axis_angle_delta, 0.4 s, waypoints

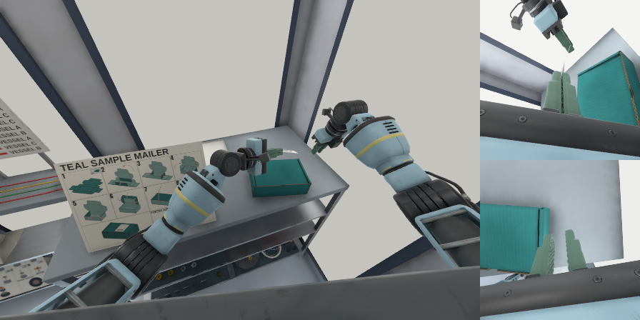R 615 -372 157, 28 8 -96, 28 -96 0, 17. L 537 -179 226, 42 -88 -21, -43 1 -90, 0. Base. Head -5 42. Camera 94 -7 599, 74 -6 -67, -9 -100 0

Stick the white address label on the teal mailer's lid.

right position: 0.6 0.8 -0.1; rotation: -0.28 0.69 0.67 3.0
left position: 1.9 -2.0 -5.1; rotation: -0.52 0.62 -0.59 1.2; gripper: 0.3
base: 0.0 0.0 0.0
